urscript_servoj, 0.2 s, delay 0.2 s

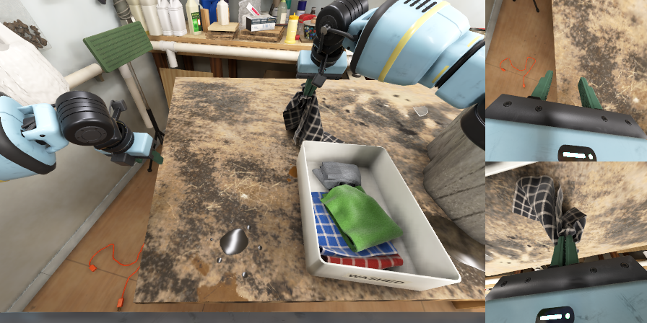R joints 125 22 -91 59 -100 79 43, 722 -202 221, 42 -4 -91, 10 100 0, 2. L joints 115 57 -91 115 70 -75 56, 539 262 111, 41 -4 -91, -8 -100 0, 50. Torso joints 424. Base. Head 0 47. Camera 184 0 482, 68 0 -73, 0 -100 0
servoj([2.1899, 0.3903, -1.5925, 1.0255, -1.7450, 1.3782, 0.7491]) # right
rq_move(250) # right
servoj([2.0035, 0.9932, -1.5911, 2.0056, 1.2148, -1.3035, 0.9803]) # left
rq_move(140) # left
set_torso([0.424])
set_base([0.000, 0.000, 0.0000])
set_head([-0.0004, 0.8208])

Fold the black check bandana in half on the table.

servoj([2.1877, 0.2686, -1.5790, 0.9981, -1.7500, 1.3717, 0.7594]) # right
rq_move(253) # right
set_head([-0.0005, 0.8233])
